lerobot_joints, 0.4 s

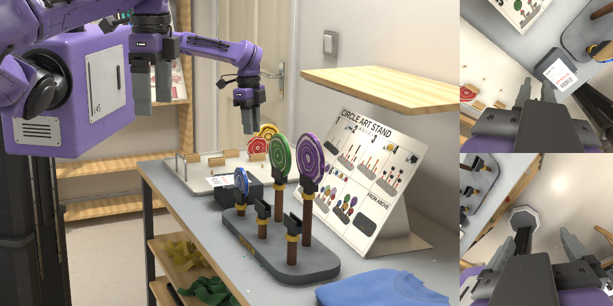R joints 154 70 61 128 79 129 -170, 335 -255 429, 0 0 -100, 0 -100 0, 94. L joints 88 99 87 126 -64 -96 31, 382 406 207, 9 -5 -99, -40 -91 1, 24. Torso joints 816. Base. Camera 707 -1243 665, -22 93 -30, 97 23 0
{"right_j1.pos": 154.0, "right_j2.pos": 70.1, "right_j3.pos": 60.8, "right_j4.pos": 127.8, "right_j5.pos": 78.7, "right_j6.pos": 129.4, "right_j7.pos": -170.2, "right_grip.pos": 100, "left_j1.pos": 88.0, "left_j2.pos": 99.4, "left_j3.pos": 86.9, "left_j4.pos": 125.6, "left_j5.pos": -63.6, "left_j6.pos": -95.7, "left_j7.pos": 31.3, "left_grip.pos": 25, "t1.pos": 816.1, "forward.pos": 0.0, "left.pos": 0.0, "turn_left.pos": 0.0}

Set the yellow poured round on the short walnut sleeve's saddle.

{"right_j1.pos": 153.9, "right_j2.pos": 70.2, "right_j3.pos": 60.7, "right_j4.pos": 127.9, "right_j5.pos": 78.6, "right_j6.pos": 129.3, "right_j7.pos": -170.2, "right_grip.pos": 100, "left_j1.pos": 87.2, "left_j2.pos": 108.4, "left_j3.pos": 84.1, "left_j4.pos": 110.3, "left_j5.pos": -66.9, "left_j6.pos": -86.2, "left_j7.pos": 24.0, "left_grip.pos": 25, "t1.pos": 817.0, "forward.pos": 0.0, "left.pos": 0.0, "turn_left.pos": 0.0}
